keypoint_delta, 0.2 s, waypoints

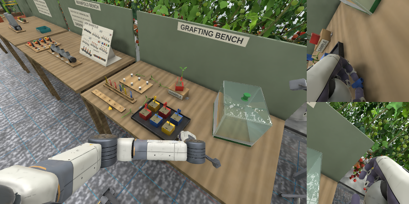R 490 321 305, 27 92 29, 62 -40 67, 20, tips 16 23 106, 17 71 107, 6 44 74, -10 40 66, -21 39 59. L 148 665 348, -29 95 14, -43 0 -90, 6, tips 17 -31 107, 18 -60 107, 6 -44 69, -10 -40 61, -21 -40 55. Base. Head 15 45. Camera 665, 0 71 71, 100 0 0

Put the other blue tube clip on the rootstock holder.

R499501499498501497504497504t500500501i500500500m500500500r500500499l500500500 L500470500502500504498500496t500498498i500504499m500500499r499499499l500499499 B500500500
